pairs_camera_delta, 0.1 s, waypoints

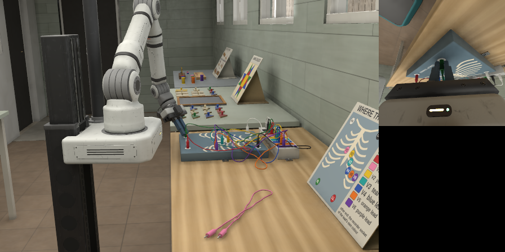R -22 27 1851, 49 85 -22, 67 -20 71, 11. Base. Camera 1312, -3 -97 -23

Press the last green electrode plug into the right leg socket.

position x=+0 y=+2 z=+0 rotation rx=+0.1 ry=-0.1 rz=+0.5 grip=-11
